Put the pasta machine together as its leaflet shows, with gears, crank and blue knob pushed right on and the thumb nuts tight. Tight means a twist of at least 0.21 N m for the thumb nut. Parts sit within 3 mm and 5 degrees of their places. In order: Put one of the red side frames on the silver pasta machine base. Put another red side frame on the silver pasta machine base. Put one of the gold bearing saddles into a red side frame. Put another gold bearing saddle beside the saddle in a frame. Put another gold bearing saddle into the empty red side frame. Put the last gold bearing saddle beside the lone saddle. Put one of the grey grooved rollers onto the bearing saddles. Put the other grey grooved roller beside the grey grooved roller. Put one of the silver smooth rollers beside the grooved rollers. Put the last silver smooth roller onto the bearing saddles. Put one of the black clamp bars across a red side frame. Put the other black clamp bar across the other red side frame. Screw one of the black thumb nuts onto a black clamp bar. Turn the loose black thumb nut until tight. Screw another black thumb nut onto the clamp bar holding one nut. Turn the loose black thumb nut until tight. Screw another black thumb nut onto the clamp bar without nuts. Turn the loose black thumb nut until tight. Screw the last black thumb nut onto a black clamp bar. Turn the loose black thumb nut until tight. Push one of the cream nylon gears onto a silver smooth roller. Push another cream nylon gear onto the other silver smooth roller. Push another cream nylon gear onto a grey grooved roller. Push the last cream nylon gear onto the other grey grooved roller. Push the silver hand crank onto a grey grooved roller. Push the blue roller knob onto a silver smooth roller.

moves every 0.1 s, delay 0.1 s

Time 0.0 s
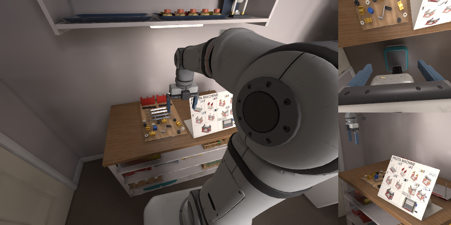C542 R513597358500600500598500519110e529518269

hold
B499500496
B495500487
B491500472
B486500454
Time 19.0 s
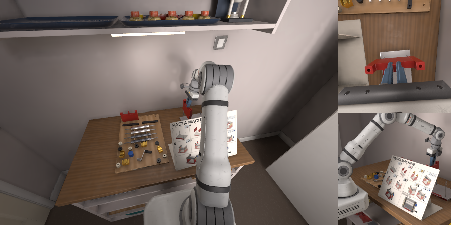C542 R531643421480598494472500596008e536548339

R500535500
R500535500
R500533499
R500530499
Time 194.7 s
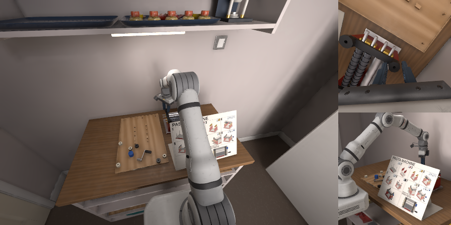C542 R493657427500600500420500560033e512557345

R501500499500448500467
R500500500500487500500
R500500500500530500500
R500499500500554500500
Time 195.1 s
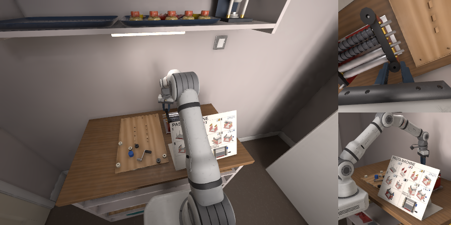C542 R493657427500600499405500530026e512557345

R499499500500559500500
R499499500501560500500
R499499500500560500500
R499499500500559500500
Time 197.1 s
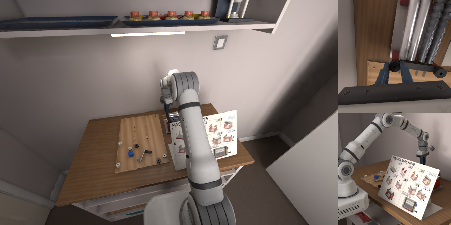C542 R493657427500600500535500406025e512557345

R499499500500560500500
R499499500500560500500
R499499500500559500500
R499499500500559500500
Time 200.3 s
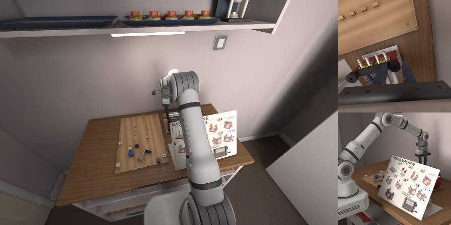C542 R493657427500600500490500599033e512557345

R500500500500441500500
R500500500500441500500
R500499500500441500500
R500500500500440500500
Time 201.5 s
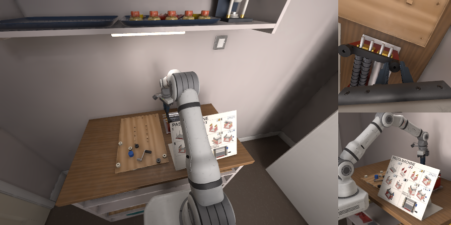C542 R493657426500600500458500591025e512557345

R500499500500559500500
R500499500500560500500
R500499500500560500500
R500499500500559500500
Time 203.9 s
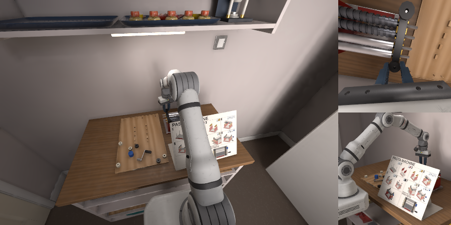C542 R493658426500600499411500455025e512557345

R500500500500497500500
hold
hold
hold
R500500500500476500510
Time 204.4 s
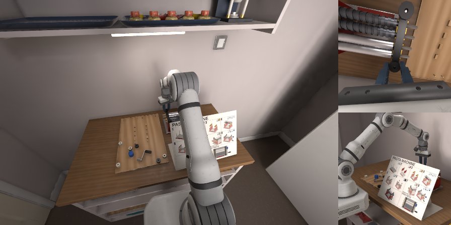C542 R493658426500600499411500454025e512557346

R500500500500453500508
R500500500500441500500
R500500499500448500469
R500499499500480500500
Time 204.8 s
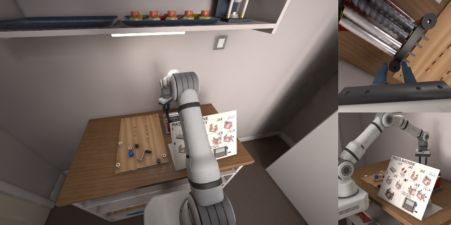C542 R493658427500600499445500417033e512557346

R500499499500515500500
R500499499500536501500
R500499499500541500500
R500499499500541500500
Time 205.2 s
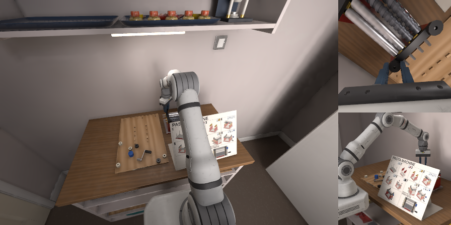C542 R493658426500600500443500418027e512557345

R500499500500539500500
R500499500500526500500
hold
hold
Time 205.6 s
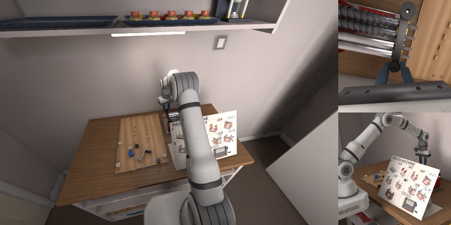C542 R493658426500600499411500455026e512557345

hold
R500500500500500500510
hold
hold
hold
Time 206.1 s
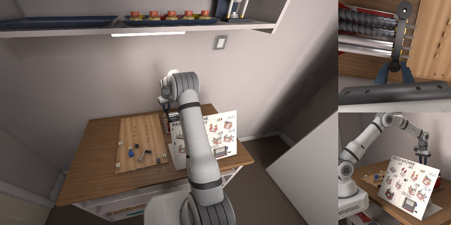C542 R493658427500600499410500456036e512557345

hold
R500499499
R500493499500499500500
R499483499
R496476494500496500505
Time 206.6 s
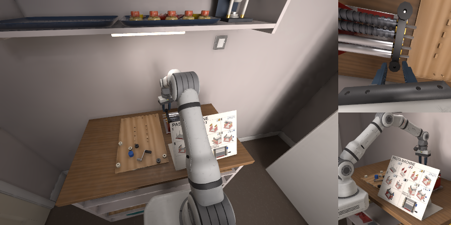C542 R493656426500600499411500455035e512557345

R489476484500493500500
R482482472500488500500
R477490461500484500500
R477498454500480500500
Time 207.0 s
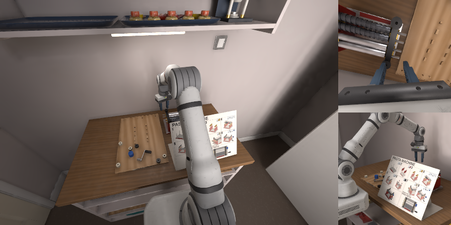C542 R487647416500600500418500442040e510548336

R479505451500477500500
R483509450500475500500
R485512450499473500500
R488513449499472500500
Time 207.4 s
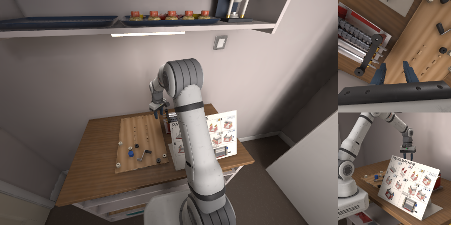C542 R480650399500600500439500421040e508541327

R490515449499471500500
R493516449500471500500
R496518450500471501500
R498519450500472501500
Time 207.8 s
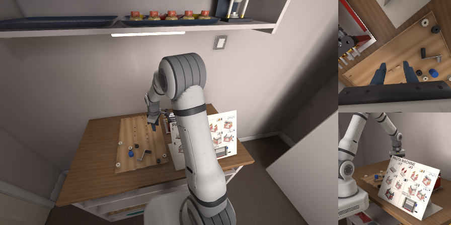C542 R477656378500600500476500403040e506535318

R501519450499473500500
R503519450499474500500
R505520450500475500500
R508522452500477500500
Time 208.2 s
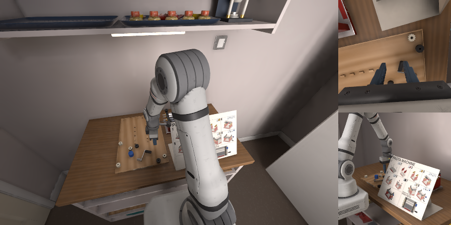C542 R477664358500600500514500401040e505531311

R511523454500480500500
R512522463499485500500
R509521474499490500500
R505516486500494500500
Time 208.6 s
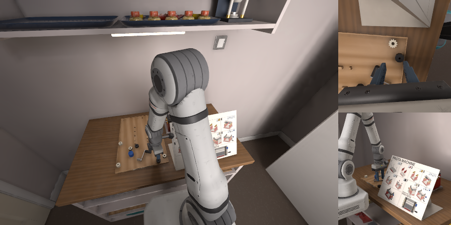C542 R481673341500600500539500408040e504530308

R502508495
hold
hold
R501510500499500500500
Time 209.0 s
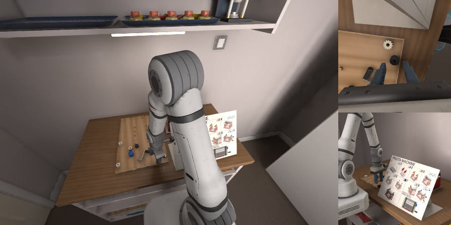C542 R482676338500600500542500409040e502531309

R501519500
R501523500
R500518500
R500510500
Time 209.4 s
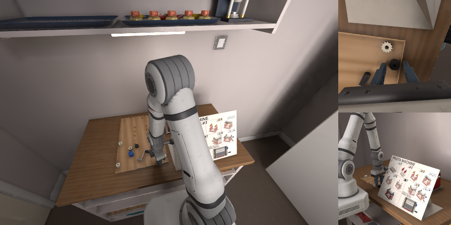C542 R483683338500600499542499409040e499535314

R500504500
hold
hold
R500499500500500500460
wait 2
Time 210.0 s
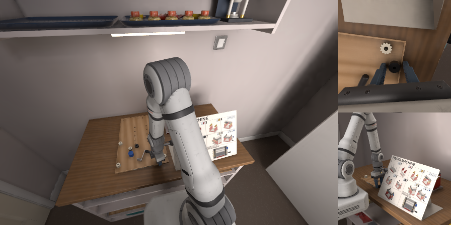C542 R483685338500600499542500409040e497537317

hold
hold
hold
hold
hold
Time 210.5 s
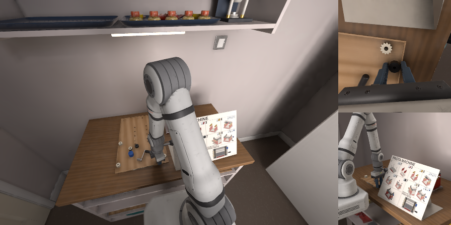C542 R483685338500600499542500409026e497537317

hold
hold
R498489502500498500500
R496477507500495500500
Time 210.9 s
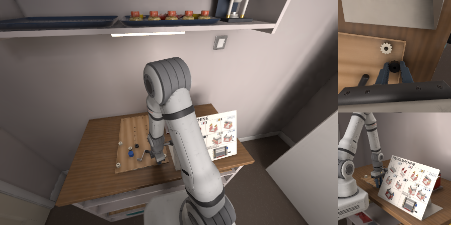C542 R483685338500600499542499409025e497537317

R490471520500489500500
R484473532500484500500
R481477543500479500500
R482479547500476500500
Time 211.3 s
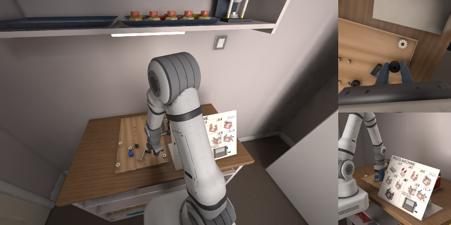C542 R478674348500600499557500418025e501533312

R484480550500472500500
R486480551500470500500
R490481552501468500500
R495481552501467500500
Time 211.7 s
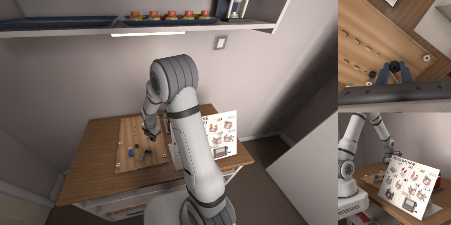C542 R471666368500600499585499447025e501535316

R501481552500465500500
R506481552500464500500
R514481550500463500500
R520480548501463500500
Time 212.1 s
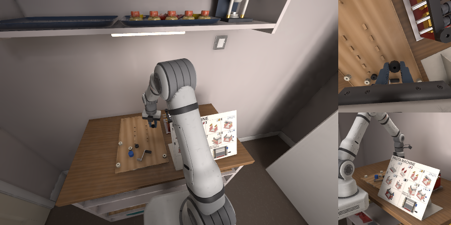C542 R473657392500600499600500500025e503541326

R529481543501462500500
R536482538500462500500
R544484530500462500500
R548486523500463500500
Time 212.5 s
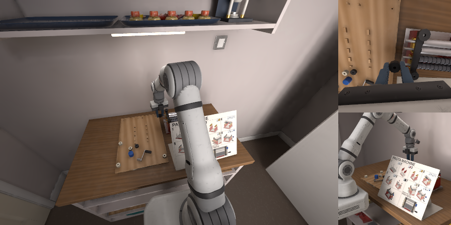C542 R484651407500600499589500545025e508543331

R552489515501464500500
R554491510501466500500
R556494504500467500500
R556496499500469499500
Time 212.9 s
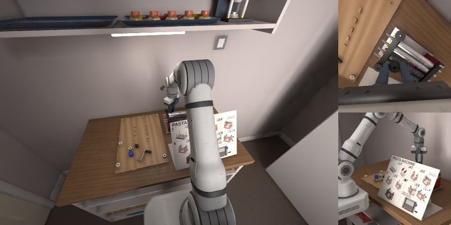C542 R506646413500600500557501582025e518543332

R556500494500471499500
R555502491500474500500
R552506489500477500500
R547510488500481500500
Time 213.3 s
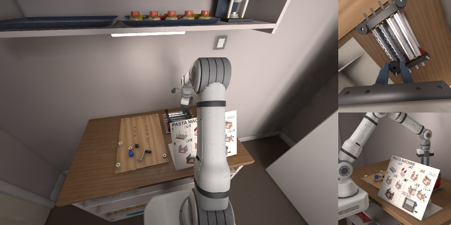C542 R528647410499600499522501598025e528540331

R531514490500487499500
R516516495500493499500
R505511498
R501505500
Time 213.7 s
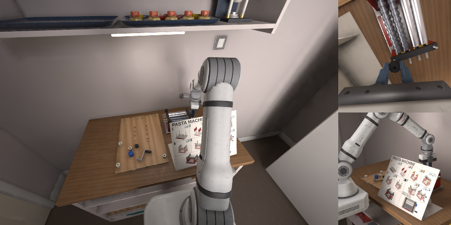C542 R540653407500600499505501600025e534541331

hold
hold
hold
R499501499
R499503499
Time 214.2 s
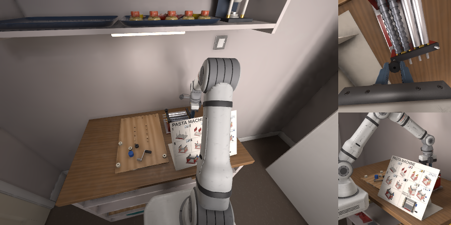C542 R540653407500600499506501600025e534541331

R499505499
R499505500
R500505500
R500505500
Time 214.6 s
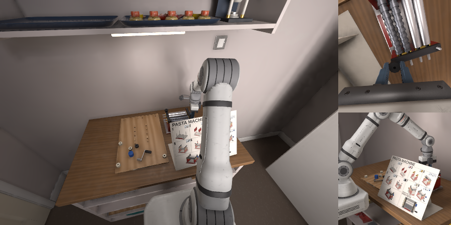C542 R539655407500600499506501600025e534541332

R500505500
R500504500
hold
R500501499
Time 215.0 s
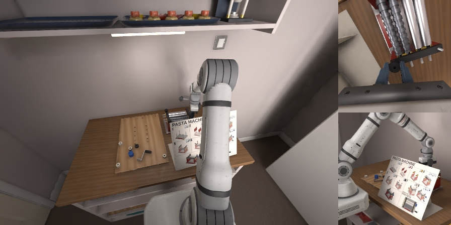C542 R539656407500600499506501600025e534542333

hold
hold
hold
R500500500500523501500
R500500500500546501500
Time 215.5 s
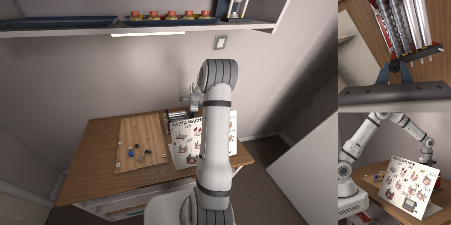C542 R539657407500600500516500599025e534542333

R500500500500557500500
R500500500500558500500
R500500499500558500500
R500500499500558500500
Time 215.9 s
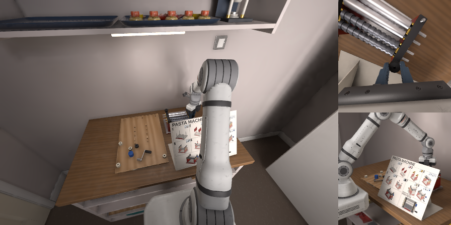C542 R539657407500600500576500565025e534542333

R499500499500558500500
R499500499500558500500
R499500499500558500500
R499500499500559500500
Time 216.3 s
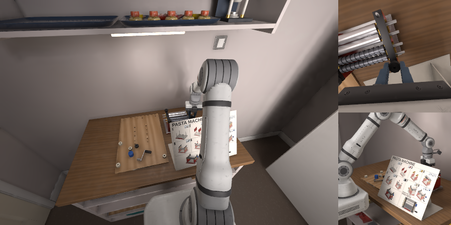C542 R539657407500600500598500479025e534542333

R499500499500559500500
R499500499500558500500
R499500499500558501500
R499500499500558501500
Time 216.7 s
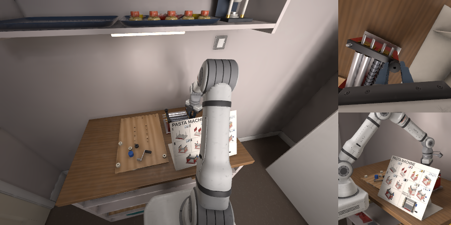C542 R539657407500600500552500414025e534542333

R499500499500558500500
R499500500500558500500
R499499500500559500500
R499499500500559500500
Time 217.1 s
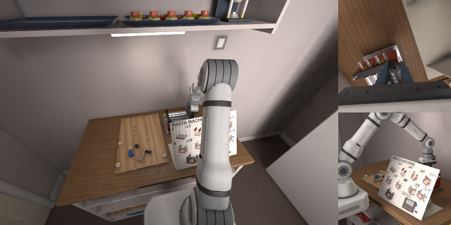C542 R539657407500600499483499401025e534542333

R499499500500558500500
R499499500500558500500
R499499500500558500500
R499499500500555500500
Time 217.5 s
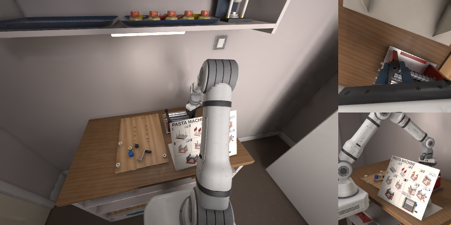C542 R539657407500600499411499454025e534542333

R499499500500536500500
hold
hold
hold
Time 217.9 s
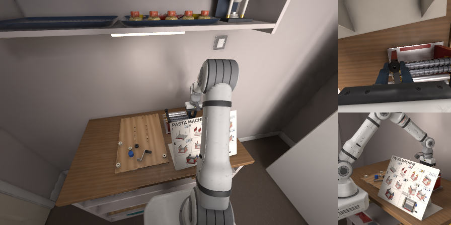C542 R539657407499600499401499484025e534542333

R499499500501477499510
R499499500501454499508
R499499500500441500500
R499499500500440500500
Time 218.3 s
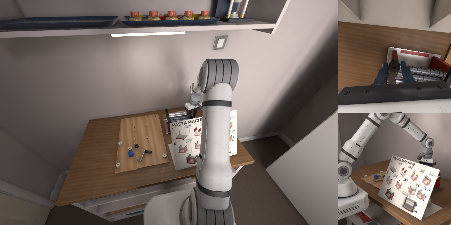C542 R539657407500600500415500447034e534542333

R500500500500440500500
R500500500500441500500
R500500500500441500500
R501500500500441500500
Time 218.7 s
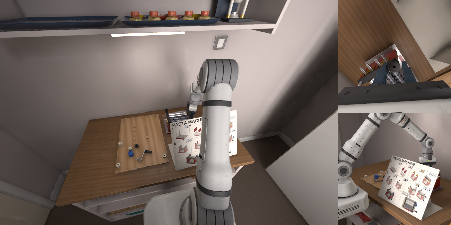C542 R539657407500600500482500402033e534542333

R501500500500441500500
R500500500500441500500
R500500500500441500500
R500500500500441500500
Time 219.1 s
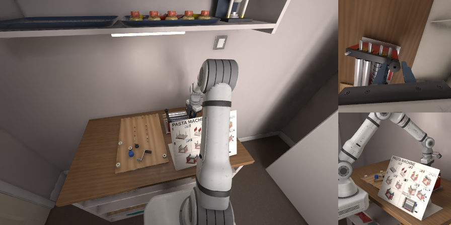C542 R539657407500600500561500421033e534542333

R500499500500440500500
R500499500500440500500
R500500500500441500500
R500500499500441500500
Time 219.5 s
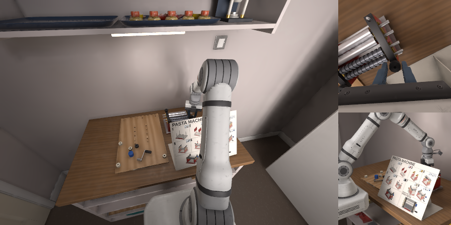C542 R539657407500600500600500492033e534542333

R500500499500441500500
R500499500500441500500
R500500500500441500500
R500500500500441500500
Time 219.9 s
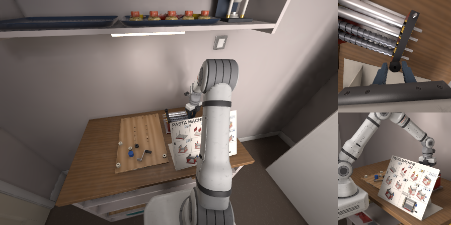C542 R539657407500600500574500568033e534542333

R500500500500441500500
R500499500500441500500
R500500500500440500500
R500500500500440500500
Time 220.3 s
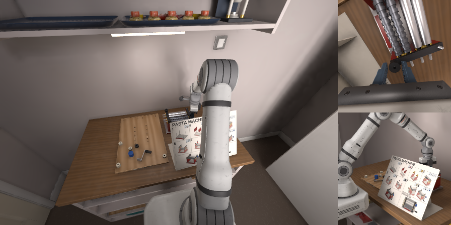C542 R539657407500600499500501600033e534542333

R500500500500441500500
R500499500500441500500
R500500500500441500500
R500500500500448500467
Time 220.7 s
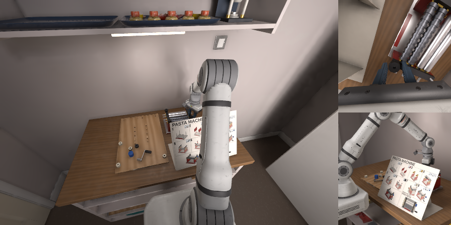C542 R539657407500600499419501559033e534542333

R500500499500487500500
R500499499501530500500
R499499500501554500500
R499499500500559500500
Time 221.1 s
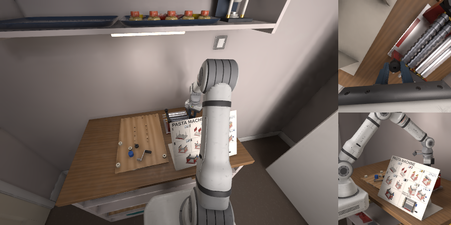C542 R539657407500600500424501565025e534542333

R499499500500560501500
R499499500501561500500
R499499500500561500500
R499499500501560500500
